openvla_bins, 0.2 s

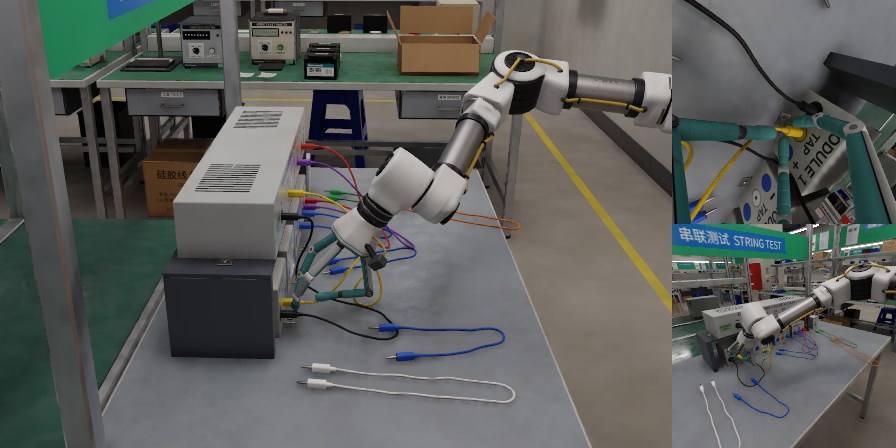R -60 139 1300, -58 74 34, -82 -55 -19, 23, tips 0 -16 168, 17 9 198, -16 9 198. Base. Camera 1460, 0 -92 -40

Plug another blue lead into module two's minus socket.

128 128 128 128 128 128 36 128 128 128 128 128 128 127 129 129 128 128 128
